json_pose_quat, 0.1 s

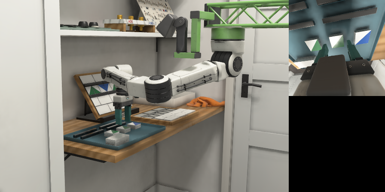R 750 189 58, 0 0 -100, 8 -100 0, 63. Base. Camera -282 1457 438, 58 -80 -16, -81 -58 1
{"arm": {"position": [0.750, 0.189, 0.058], "rotation": [0.002, 0.999, 0.042, -0.002], "gripper": 0.063}, "base": [0.000, 0.000, 0.000]}

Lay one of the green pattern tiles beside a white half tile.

{"arm": {"position": [0.750, 0.189, 0.056], "rotation": [0.001, 0.999, 0.041, -0.001]}}
